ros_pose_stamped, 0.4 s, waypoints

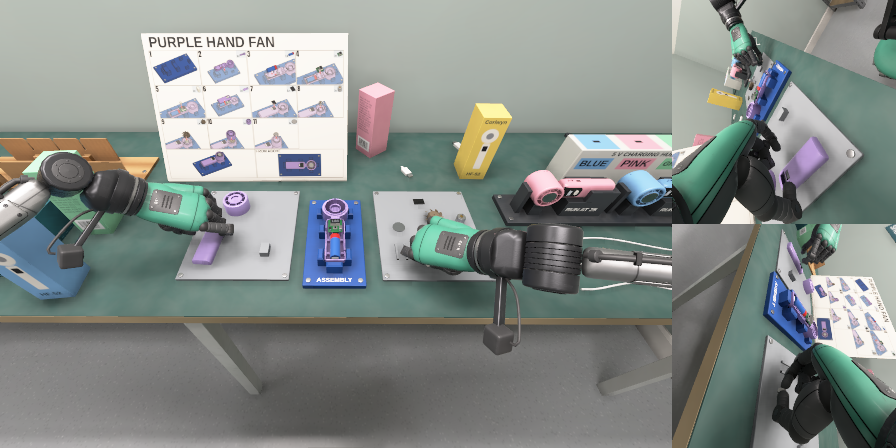R 455 -162 13, 43 -16 -89, 41 91 4, 0, tips 18 36 106, 19 54 107, 6 44 68, -10 41 60, -21 40 54. L 511 238 23, 39 -7 -92, 8 100 -4, 28, tips 16 -17 107, 16 -77 107, 6 -44 74, -10 -40 66, -21 -39 59. Base. Head 0 39. Camera 156 0 450, 66 0 -75, 0 -100 0
right_pose: {position: {x: 0.4547, y: -0.1616, z: 0.0133}, orientation: {x: 0.211, y: 0.948, z: -0.030, w: 0.235}}
right_gripper: {position: 0.0000}
right_thumb: {thumb_x: 0.0175, thumb_y: 0.0357, thumb_z: 0.1061}
right_index: {index_x: 0.0189, index_y: 0.0539, index_z: 0.1074}
right_middle: {middle_x: 0.0061, middle_y: 0.0439, middle_z: 0.0678}
right_ring: {ring_x: -0.0097, ring_y: 0.0410, ring_z: 0.0600}
right_little: {little_x: -0.0212, little_y: 0.0404, little_z: 0.0543}
left_pose: {position: {x: 0.5109, y: 0.2375, z: 0.0234}, orientation: {x: 0.037, y: 0.979, z: -0.028, w: 0.200}}
left_gripper: {position: 0.0280}
left_thumb: {thumb_x: 0.0163, thumb_y: -0.0171, thumb_z: 0.1069}
left_index: {index_x: 0.0162, index_y: -0.0767, index_z: 0.1073}
left_middle: {middle_x: 0.0065, middle_y: -0.0435, middle_z: 0.0740}
left_ring: {ring_x: -0.0096, ring_y: -0.0398, ring_z: 0.0656}
left_little: {little_x: -0.0215, little_y: -0.0390, little_z: 0.0594}
base: {forward: 0.0000, left: 0.0000, turn_left: 0.000}
head: {pan: 0.001, tilt: 0.680}

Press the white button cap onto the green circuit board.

right_pose: {position: {x: 0.4526, y: -0.1605, z: 0.0119}, orientation: {x: 0.373, y: 0.923, z: -0.009, w: 0.095}}
right_gripper: {position: 0.0002}
right_thumb: {thumb_x: 0.0184, thumb_y: 0.0383, thumb_z: 0.1047}
right_index: {index_x: 0.0196, index_y: 0.0513, index_z: 0.1059}
right_middle: {middle_x: 0.0060, middle_y: 0.0439, middle_z: 0.0677}
right_ring: {ring_x: -0.0098, ring_y: 0.0412, ring_z: 0.0598}
right_little: {little_x: -0.0208, little_y: 0.0403, little_z: 0.0542}
left_pose: {position: {x: 0.5115, y: 0.2377, z: 0.0240}, orientation: {x: 0.035, y: 0.978, z: -0.025, w: 0.205}}
left_thumb: {thumb_x: 0.0162, thumb_y: -0.0183, thumb_z: 0.1069}
left_index: {index_x: 0.0163, index_y: -0.0768, index_z: 0.1073}
left_middle: {middle_x: 0.0065, middle_y: -0.0435, middle_z: 0.0741}
left_ring: {ring_x: -0.0096, ring_y: -0.0398, ring_z: 0.0657}
left_little: {little_x: -0.0213, little_y: -0.0391, little_z: 0.0594}
base: {forward: 0.0001, left: 0.0002, turn_left: 0.000}
